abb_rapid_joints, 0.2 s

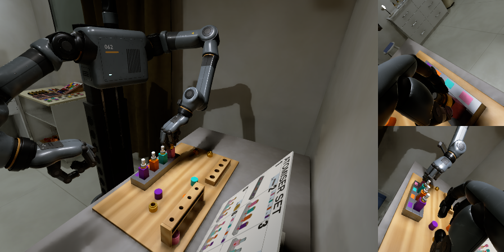R joints 8 60 3 91 117 -92 -79, 470 -355 181, 1 34 -94, 4 94 34, 9, tips 18 28 107, 25 64 109, 6 44 75, -13 40 67. L joints 95 47 -129 104 -13 18 80, 424 3 99, 1 1 -100, 18 98 1, 20, tips 17 -29 123, 25 -66 124, 6 -65 124, -14 -42 56. Torso joints 705. Camera 925 -482 493, -58 70 -40, 76 65 4
T_ROB_R: MoveAbsJ [7.9,59.9,2.9,91.2,116.7,-92.3,-78.8], vmax, fine, tool0;
T_ROB_R: g_MoveTo 8.9;
T_ROB_R: Set_thumb [17.6,28.3,107.1];
T_ROB_R: Set_index [25.5,63.8,108.7];
T_ROB_R: Set_middle [5.6,43.6,74.9];
T_ROB_R: Set_ring [-13.1,39.9,66.7];
T_ROB_L: MoveAbsJ [94.5,47.2,-128.7,103.9,-13.0,18.4,79.7], vmax, fine, tool0;
T_ROB_L: g_MoveTo 20.2;
T_ROB_L: Set_thumb [16.8,-29.0,123.3];
T_ROB_L: Set_index [25.2,-66.0,124.4];
T_ROB_L: Set_middle [5.6,-65.4,124.4];
T_ROB_L: Set_ring [-13.5,-42.4,56.2];
Set_torso [704.8];

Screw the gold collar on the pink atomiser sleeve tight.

T_ROB_R: MoveAbsJ [7.7,59.9,3.0,91.5,116.8,-92.2,-78.7], vmax, fine, tool0;
T_ROB_R: Set_thumb [17.7,28.2,107.1];
T_ROB_R: Set_index [25.0,63.4,108.6];
T_ROB_R: Set_middle [5.6,43.7,74.5];
T_ROB_R: Set_ring [-13.3,39.9,66.1];
T_ROB_L: MoveAbsJ [94.3,45.5,-127.8,100.1,-14.1,25.9,75.6], vmax, fine, tool0;
T_ROB_L: g_MoveTo 18.8;
T_ROB_L: Set_thumb [16.8,-28.0,123.3];
T_ROB_L: Set_index [25.3,-67.0,124.4];
T_ROB_L: Set_middle [5.6,-66.4,124.3];
T_ROB_L: Set_ring [-13.4,-42.5,56.1];
